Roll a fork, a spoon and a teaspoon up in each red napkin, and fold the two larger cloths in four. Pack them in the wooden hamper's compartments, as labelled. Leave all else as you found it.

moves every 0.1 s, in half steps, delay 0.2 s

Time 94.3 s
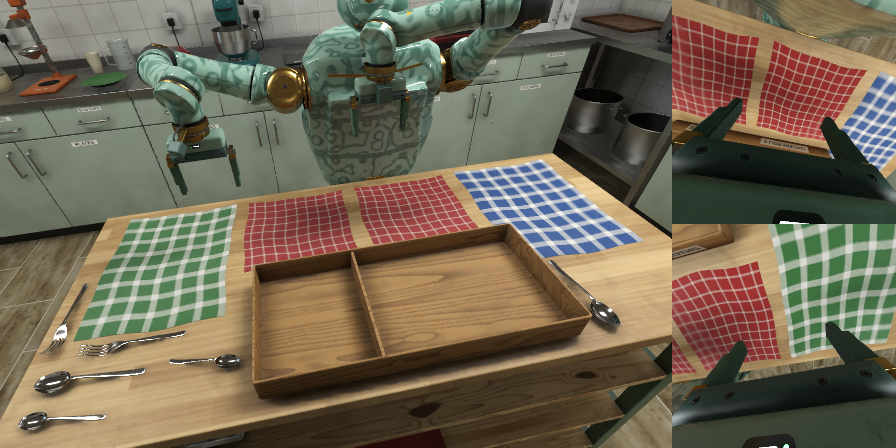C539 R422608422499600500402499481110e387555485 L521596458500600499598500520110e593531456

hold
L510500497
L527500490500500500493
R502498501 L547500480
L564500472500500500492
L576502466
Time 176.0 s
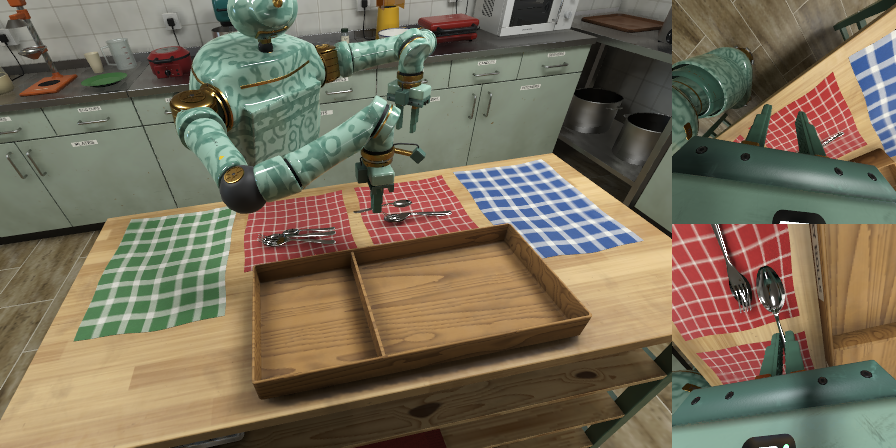C539 R518625418500600500513500401006e453591394 L546613495500600500577500436034e563572565

R555504547500496497500
R552506545501496498500e548510549
R551512542501496498500
R548534540
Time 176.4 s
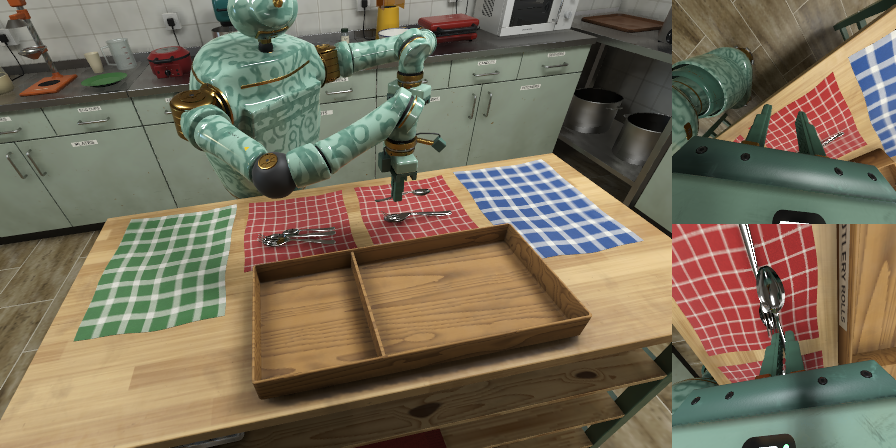C539 R531626429499600500517500401006e466590405 L546613495500600500577499436034e563572565

R542552538500498497500
R535564533
R532566528
R525556520501498498500
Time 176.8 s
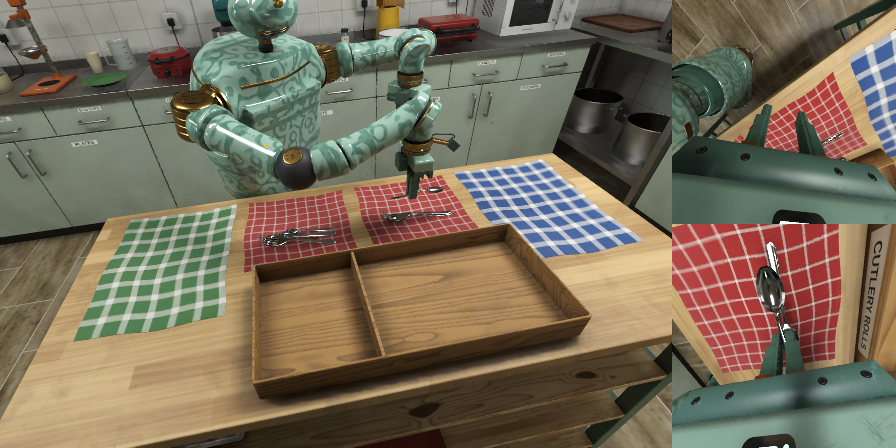C539 R541633438499600500519500402006e474594416 L546613495500600499577500436034e563572565

R517538514
R507520507
hold
hold
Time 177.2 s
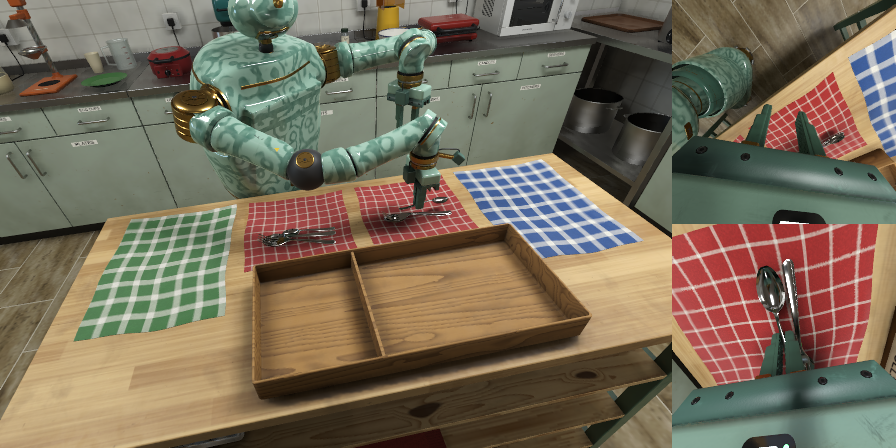C539 R547645443500600500520500402006e478600425 L546613495500600499577500436034e563572565

hold
R498500499
R498504499
R500506500
R500506500
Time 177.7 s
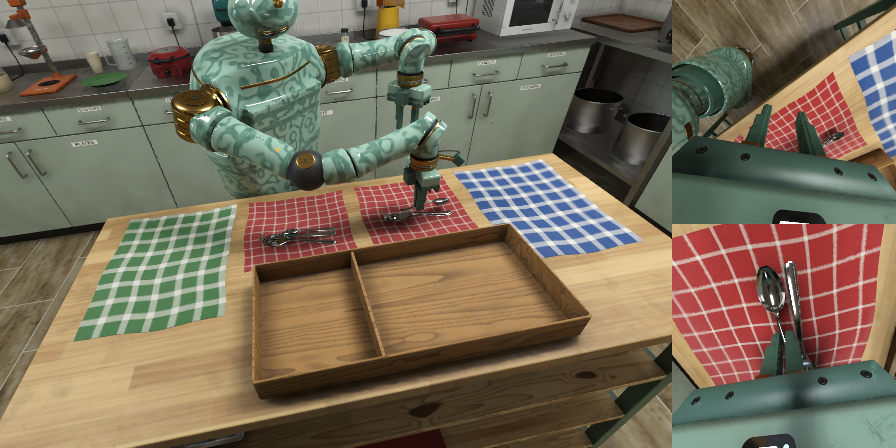C539 R547646443500600500520500402006e478601425 L546613495500600499577500436034e563572565

R500506500
R498506499
R499504502
R500504500
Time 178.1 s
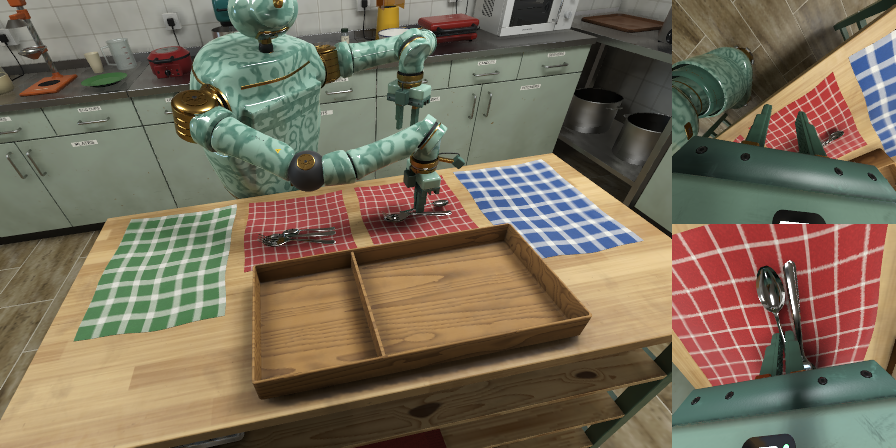C539 R548648443500600500520500402006e478602426 L546613495500600499577500436034e563572565

R500506500
R498506499499502502500
R497504500
hold
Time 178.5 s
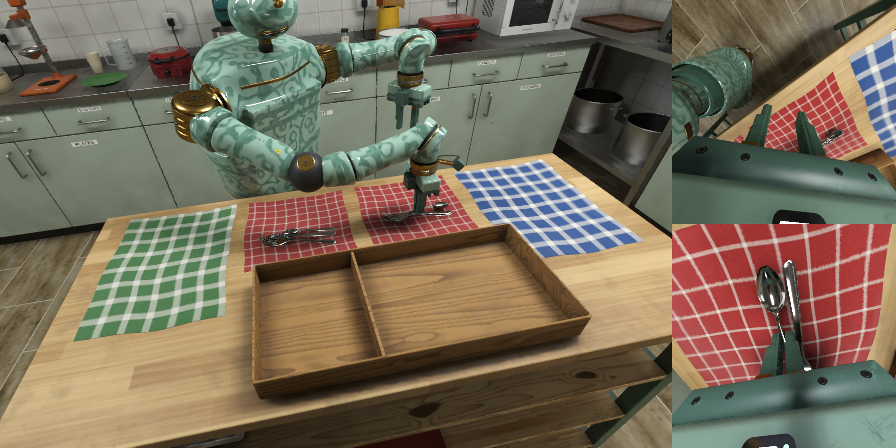C539 R548649443500600500520500402006e478603426 L546613495500600499577500436034e563572565

hold
hold
R499498502500500500510
R499496502500500500508
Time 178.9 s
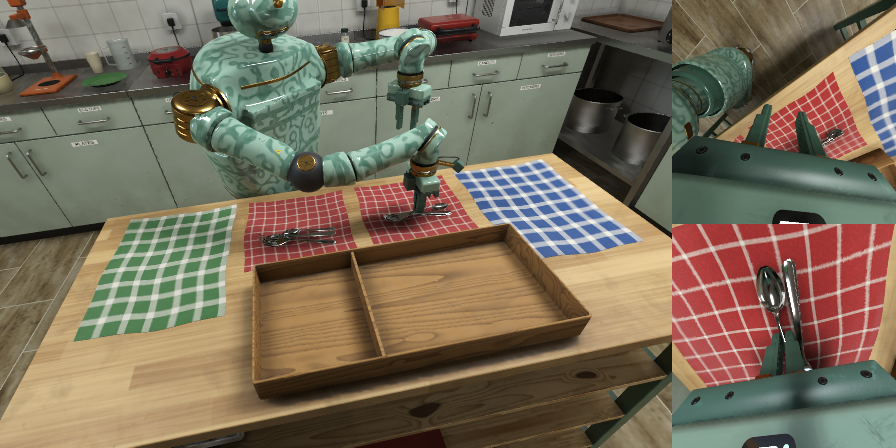C539 R547650443499600500519500402006e478603426 L546613495500600499577500436034e563572565

hold
R499498502
hold
hold
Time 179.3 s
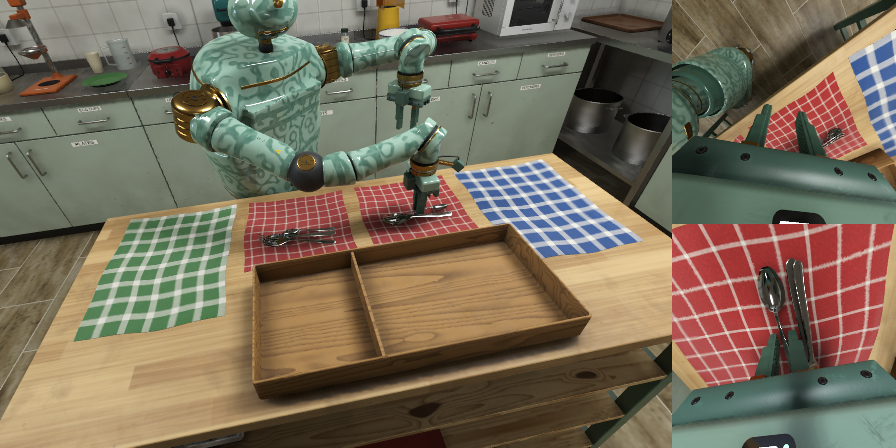C539 R547649443499600500519500402014e478602426 L546613495500600499577500436034e563572565

hold
hold
R499482502
R499462502500498497503
R497448500
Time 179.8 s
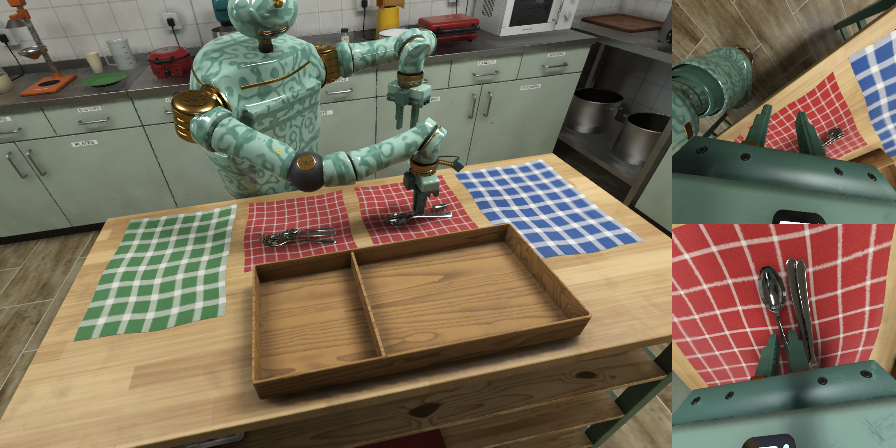C539 R547650443499600500519500402014e478602426 L546613495500600499577500436034e563572565

R493444500500500500516
R477448494
R456458486500500500519
R430470477
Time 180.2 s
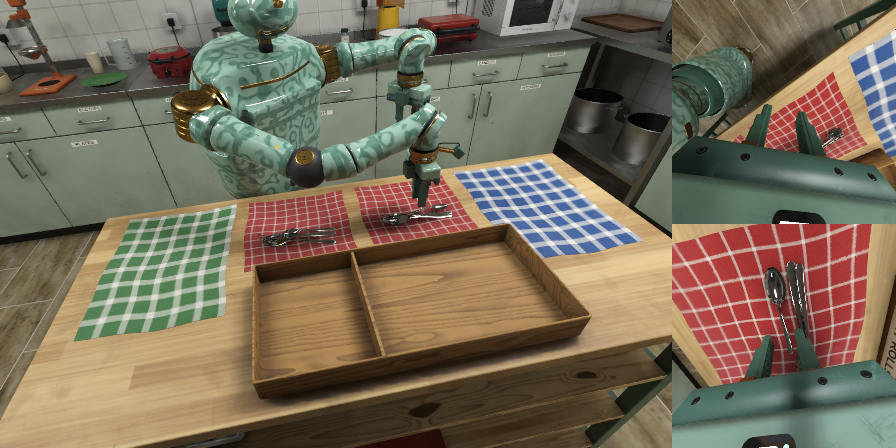C539 R547639443501600500520500402033e478598424 L546613495500600499577500436034e563572565

R411478473500502500511e443498422
R407486472500502503500e437500427
R410496474500502503506
R410502477
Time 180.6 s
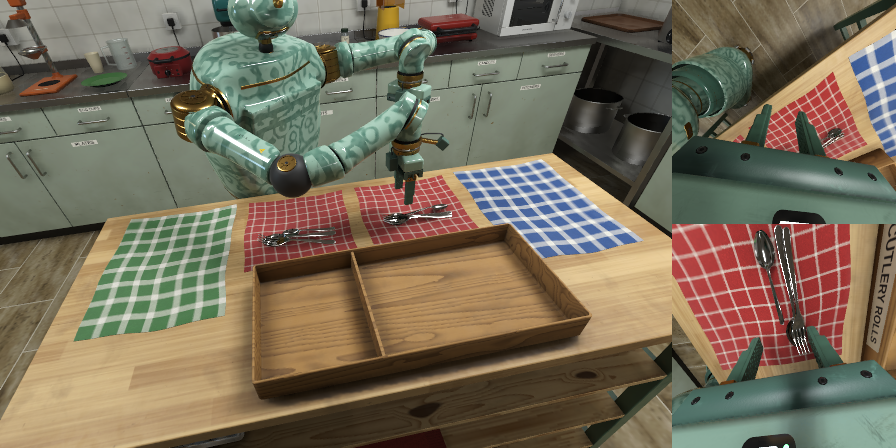C539 R533632439502600499519499402063e469596409 L546613495500600499577500436034e563572565

R408504478500500503506
R407508475e426504452
R409510476500500503506e424510458
R410514477e424510462
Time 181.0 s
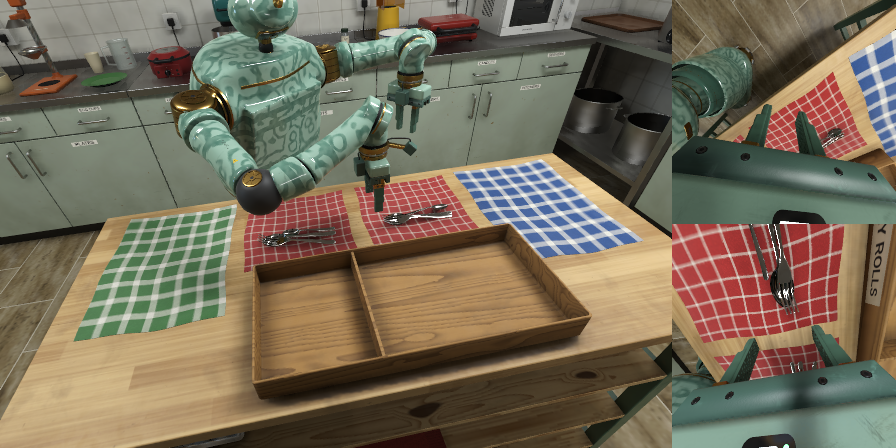C539 R514632434502600499518499402075e454595396 L546613495500600499577500436034e563572565

R414516480500502503506e423508469
R421518483e428510477
R432520485
R447530489
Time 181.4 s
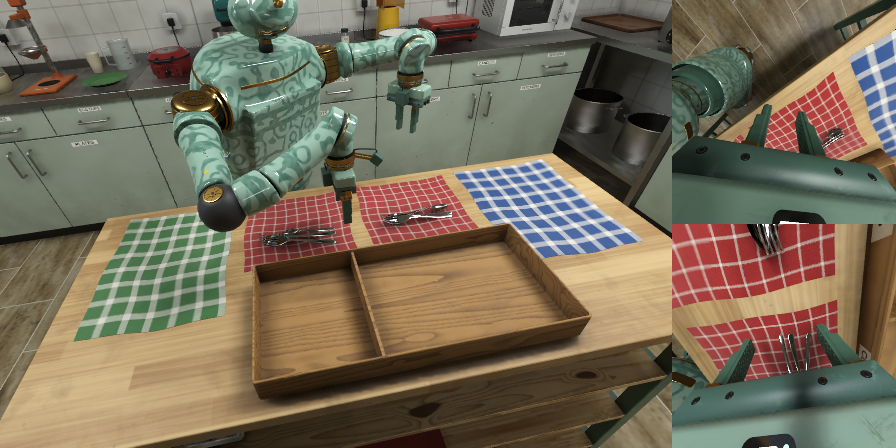C539 R495635428501600499518499402087e437598388 L546613495500600499577500436034e563572565

R459538492
R471540496
R482534497
R491520499
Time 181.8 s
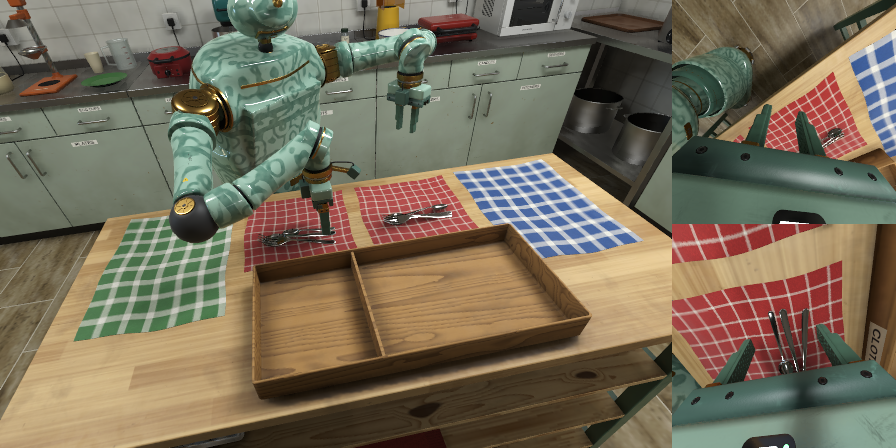C539 R483641426501600500517500402087e424602385 L546613495500600499577500436034e563572565

hold
hold
hold
R500506500
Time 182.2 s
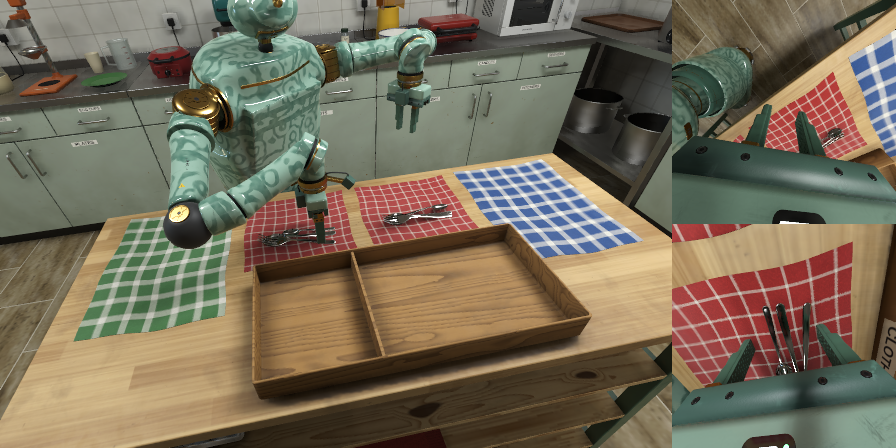C539 R480646425500600500517500402087e421605386 L546613495500600499577500436034e563572565

R500514500
R500518500
R500516503
R502508501
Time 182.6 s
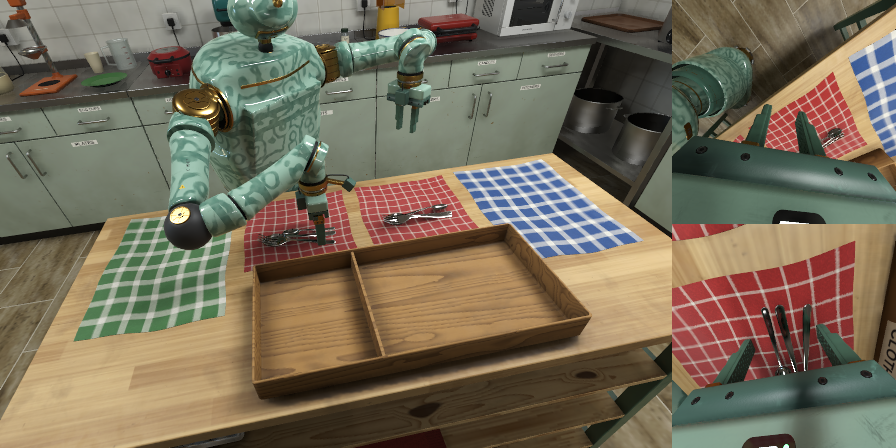C539 R480648425500600500518500402087e421606386 L546613495500600499577500436034e563572565

R499502502
hold
hold
R500500500502500501491
Re500508503
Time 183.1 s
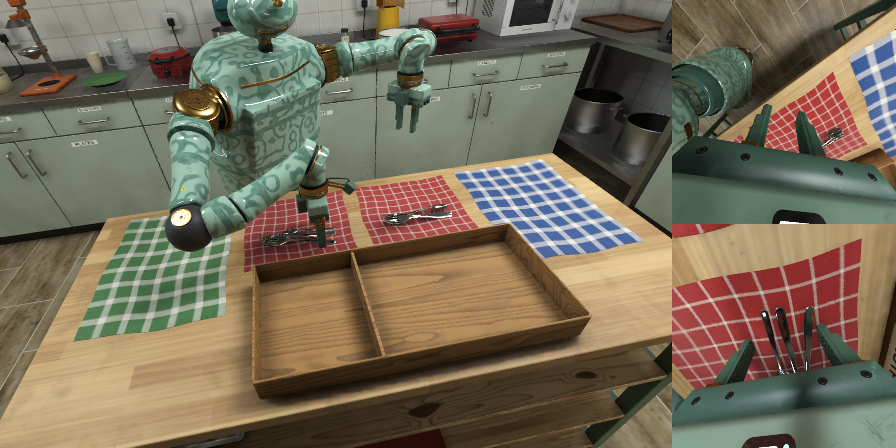C539 R480650425500600500517500402087e420608387 L546613495500600499577500436034e563572565

hold
hold
hold
R498498499498500499492
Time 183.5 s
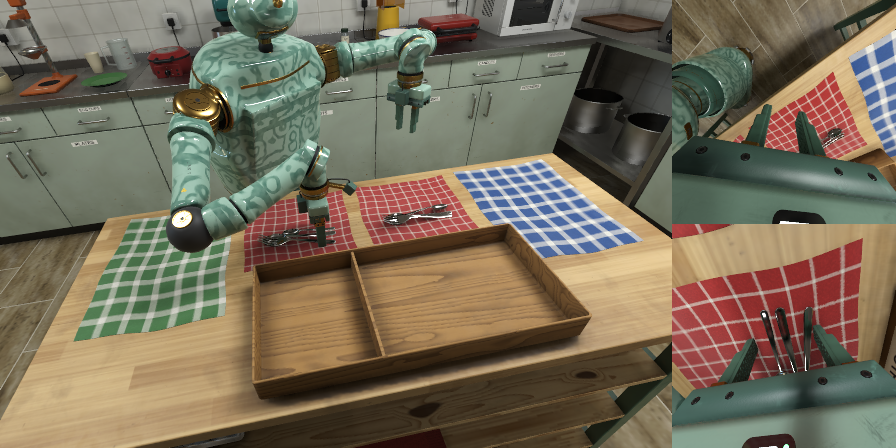C539 R480650425500600500517501402078e420609387 L546613495500600499577500436034e563572565

hold
R499498502
hold
R499500502500500500492
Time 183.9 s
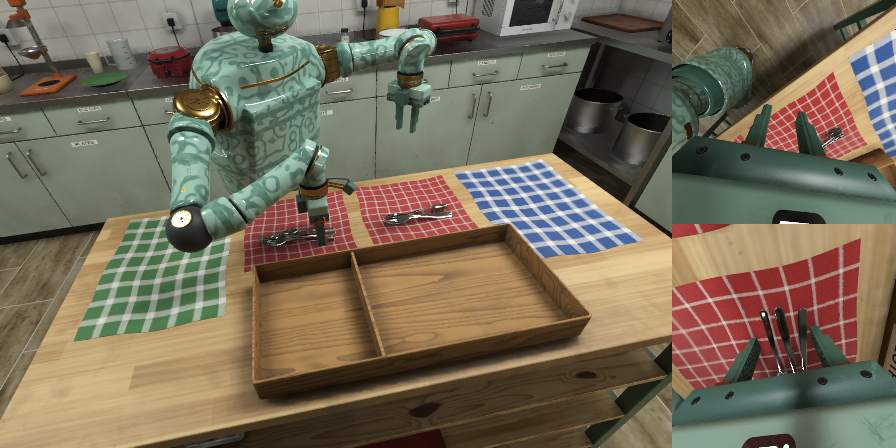C539 R480650425500600500517500402070e420609387 L546613495500600499577500436034e563572565

hold
hold
hold
R500498500500500500493
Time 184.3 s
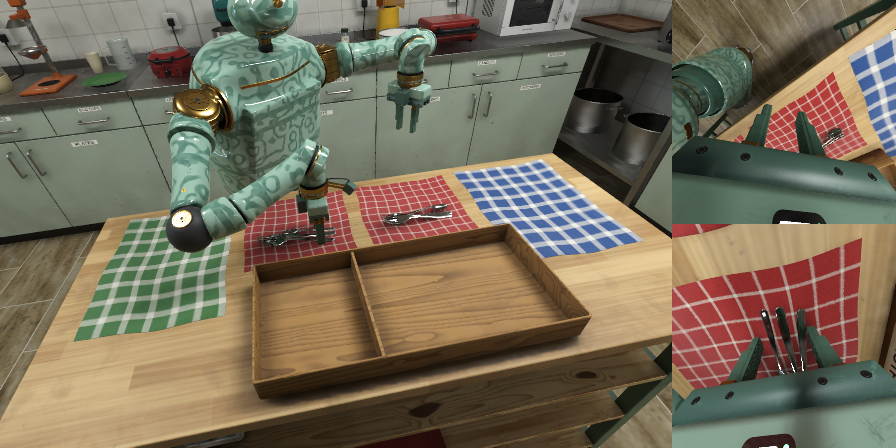C539 R480650425500600500517500402062e420609387 L546613495500600499577500436034e563572565

hold
hold
hold
R499500502500500500494
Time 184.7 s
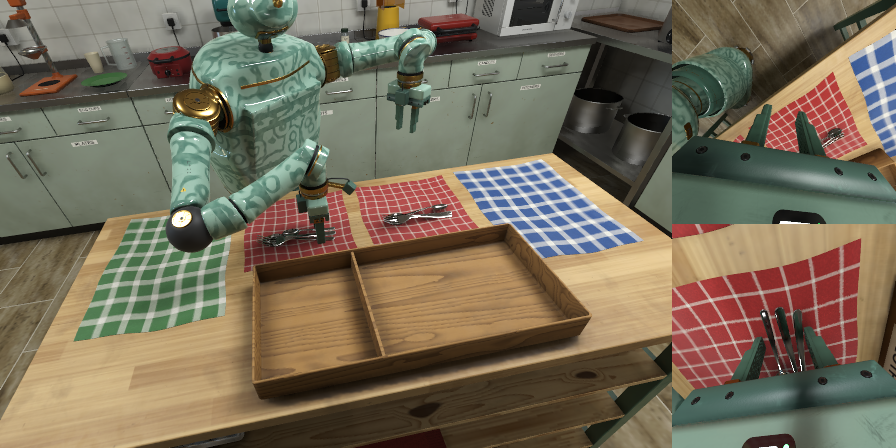C539 R480650425500600500517500402055e420609387 L546613495500600499577500436034e563572565

hold
hold
hold
R500498500500500500495
hold
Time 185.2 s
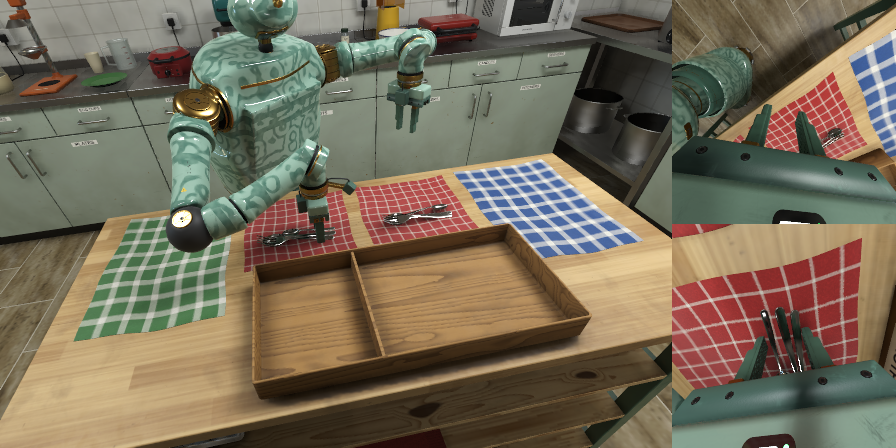C539 R480650425500600500517500402049e420609387 L546613495500600499577500436034e563572565

R500500500500500500495
hold
hold
hold
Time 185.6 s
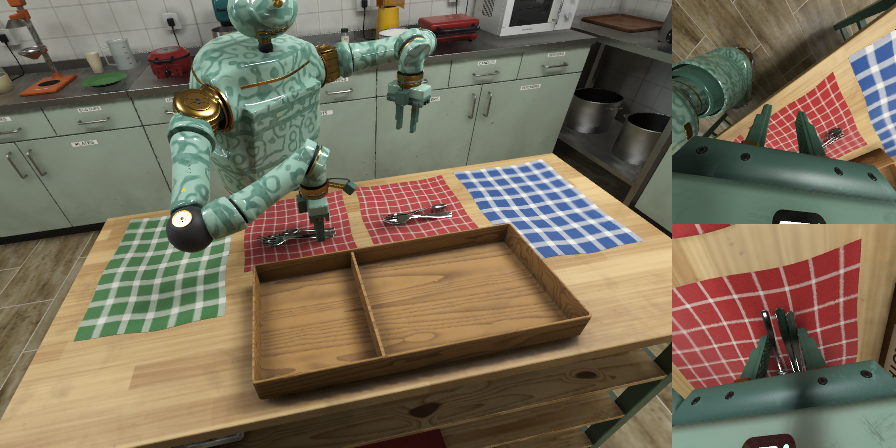C539 R480650425500600500517500402039e420609387 L546613495500600499577500436034e563572565

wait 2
R497492500500502500511
R496482499
R496460499
R495440496500498500500
R490432490500494500500
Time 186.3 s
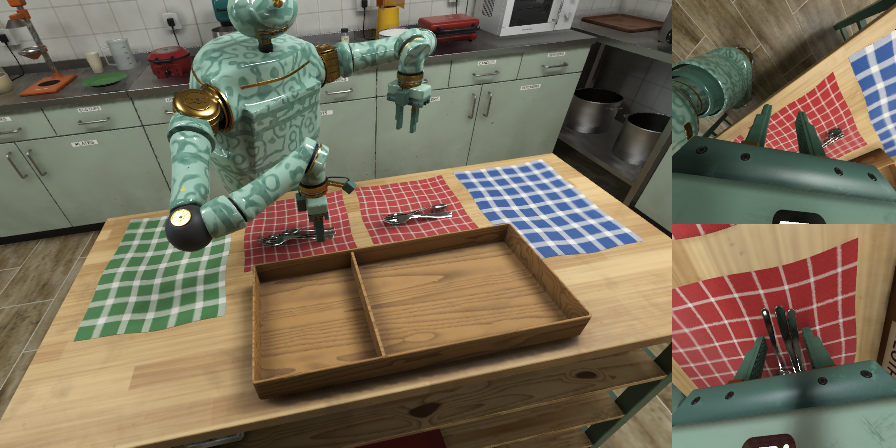C539 R480648425500600500516500401050e420607387 L546613495500600499577500436034e563572565

R481434482500488500497
R469440471500484500500e465462487
R459446458500484500500e448468490
R452456451500484500500e431472492
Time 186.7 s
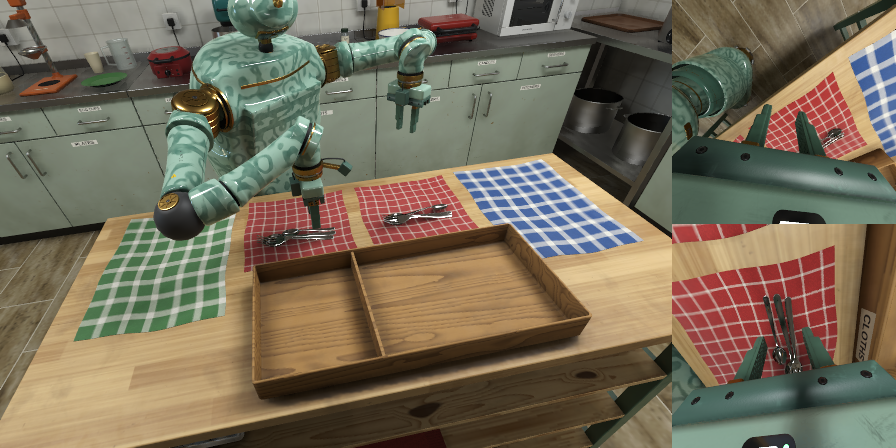C539 R478634423500600500521500402048e419596383 L546613495500600499577500436034e563572565

R450466449500486500500e430476499
R457476457499490502500e440484501
R467486467499492502497
R483494483499496502497
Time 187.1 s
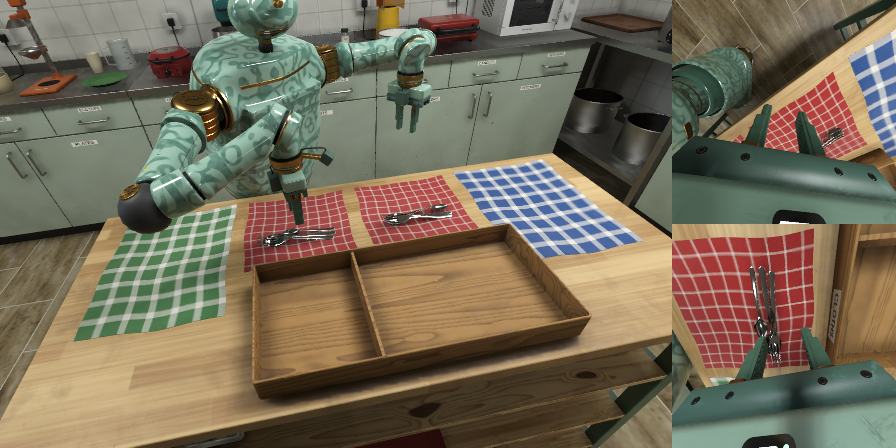C539 R468624413501600500533500406047e405590382 L546613495500600499577500436034e563572565

R495498494
R498500499500500500500
hold
hold
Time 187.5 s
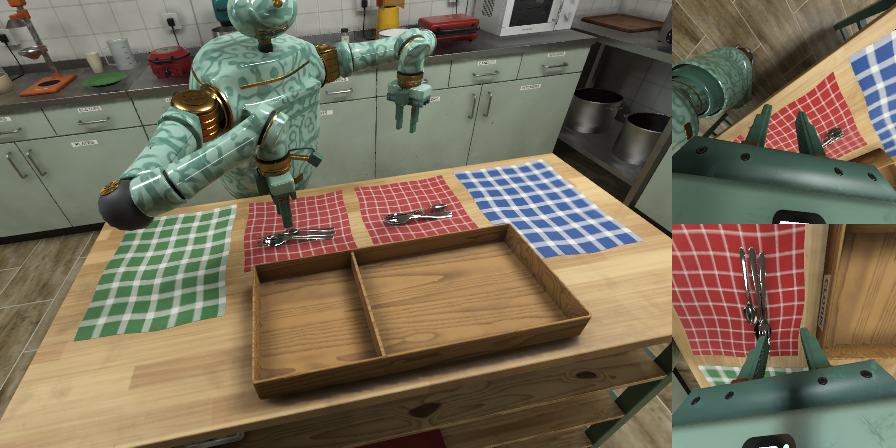C539 R464623408500600500536500407044e400589382 L546613495500600499577500436034e563572565

hold
hold
B499502494
B497504483
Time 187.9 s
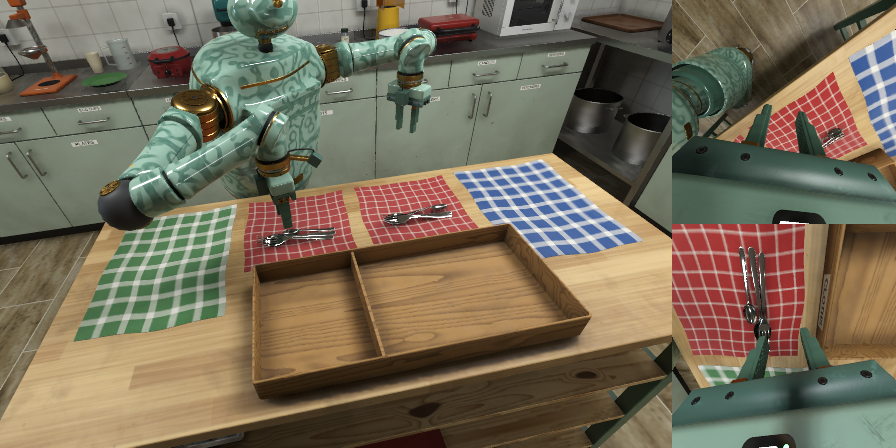C539 R464623408500600500536500407044e399589382 L546613495500600499577500436034e563572565

B496508470
R499498502 B494511458
B493513448
B492516440
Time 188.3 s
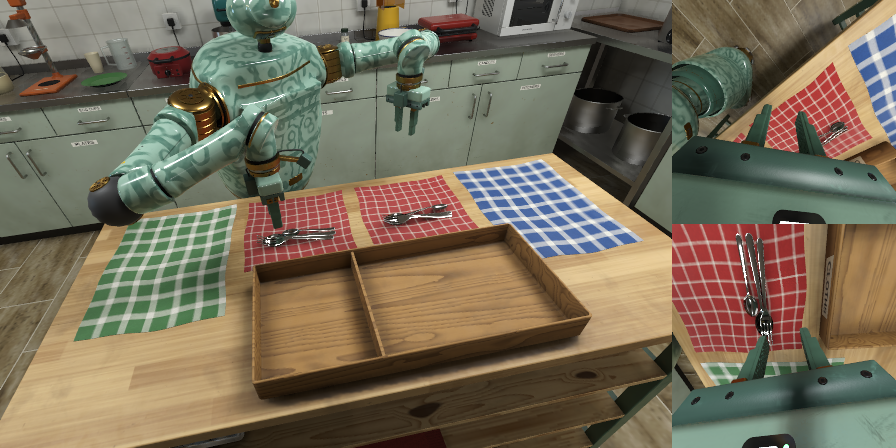C539 R456623408500600500530500405044e393589386 L544613490500600499572499431034e565572560

B491518434
B490519429
B490519425
B490520424
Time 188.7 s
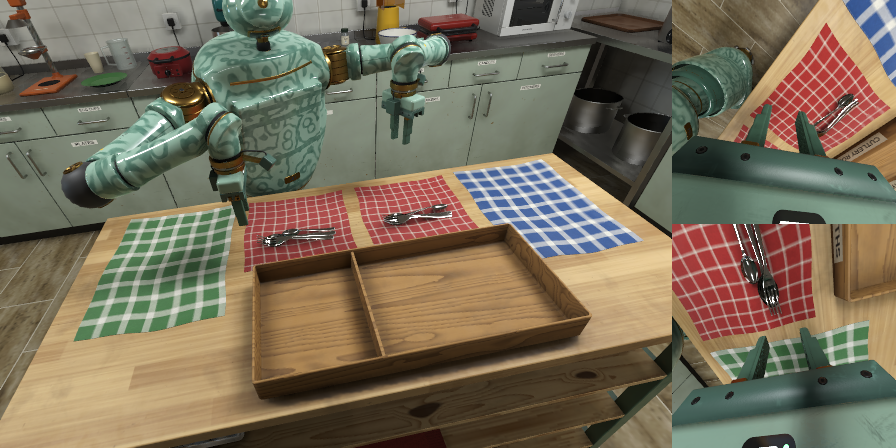C539 R437623413500600500511500401044e371589402 L538613477500600499558500419034e571572543

B490520426
B490519429
B491517435
B492515442
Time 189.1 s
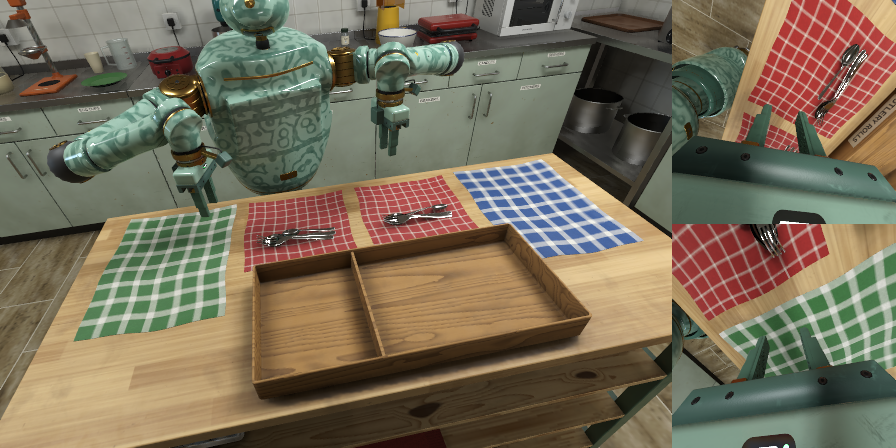C539 R414623424500600500488500401044e347589428 L527613463500600500538500407034e575572519

B493513451
B495510461
B496507473
B498504485
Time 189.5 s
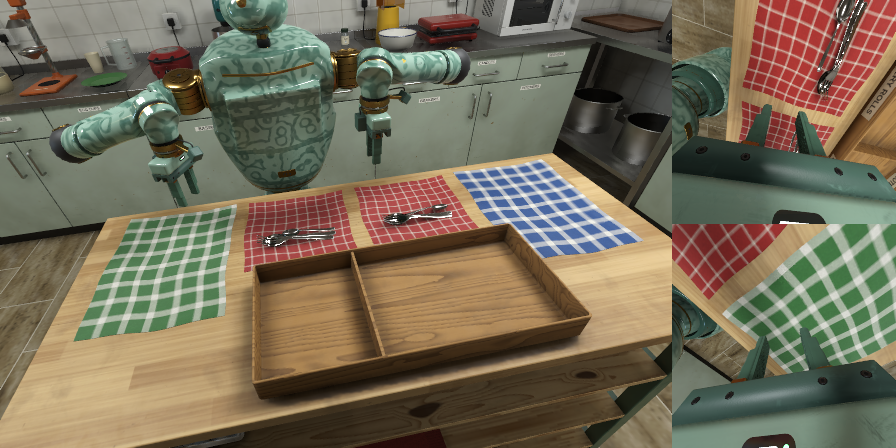C539 R399623435500600500472500404044e333589451 L517613454500600500522500402034e573572500

hold
hold
hold
hold
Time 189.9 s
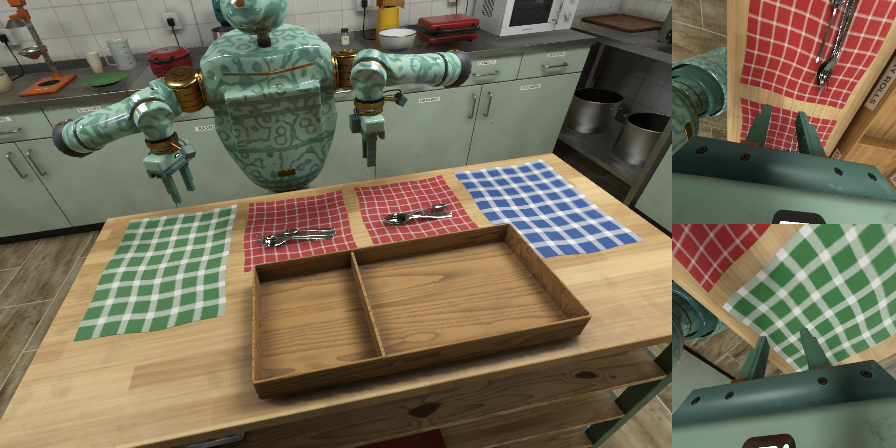C539 R396623437500600500468500405044e330589459 L515613452500600499518500402034e572572494

R513498489500496500500 L492500487
R529500474500490500500 L484500471
R545502458500486500500e543500457 L477504456
R556500449500482500500e555500451 L470506446500500500503
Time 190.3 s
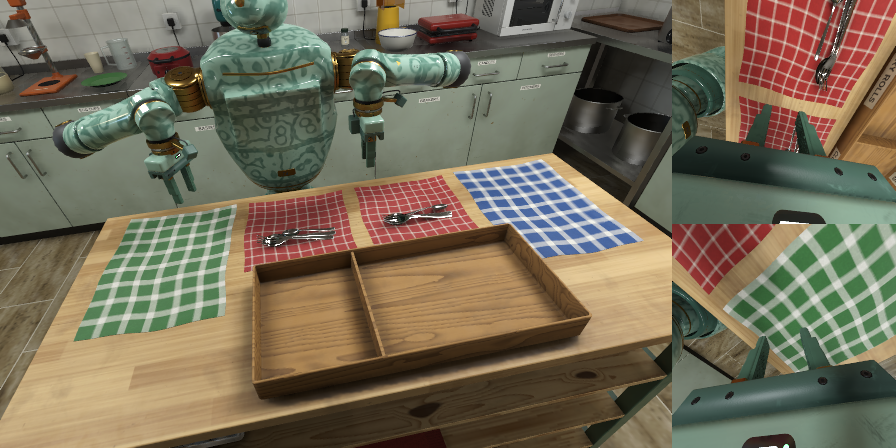C539 R398623436500600500470500405044e331589457 L514613450500600499518499402034e572572493

R564500445498478499500 L466508438
R568500443498476499497 L466512434
R567502445500476500497 L468518438
R566504446498476499500e569502463 L470522442
